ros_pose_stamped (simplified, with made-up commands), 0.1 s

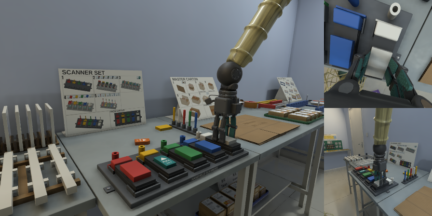R 518 -320 64, 0 0 -100, -11 -99 0, 49. Base. Camera 187 332 297, 71 -68 -19, -69 -72 2
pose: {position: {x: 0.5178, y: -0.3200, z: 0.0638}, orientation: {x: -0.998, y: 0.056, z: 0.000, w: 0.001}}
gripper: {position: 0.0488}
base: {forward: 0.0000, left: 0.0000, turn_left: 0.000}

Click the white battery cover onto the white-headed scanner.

pose: {position: {x: 0.5175, y: -0.3194, z: 0.0585}, orientation: {x: -0.998, y: 0.056, z: -0.005, w: 0.001}}
gripper: {position: 0.0391}
